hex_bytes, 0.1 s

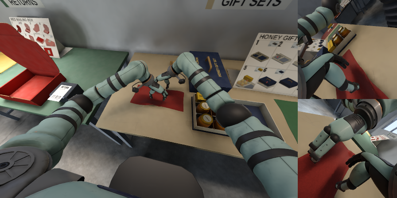R 58 459 412, 0 100 0, -98 0 19, 56, tips 12 5 104, 17 74 105, 3 74 106. L 32 459 331, -1 100 0, -98 -1 19, 56, tips 13 -5 104, 18 -74 105, 3 -74 105. Base. Camera 511, -3 82 58, 100 4 0

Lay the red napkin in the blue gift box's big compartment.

7F98288747FB7E481C50180080080080080080080080080080581787481C7FA81C4B2800800800800800800800800800800800800
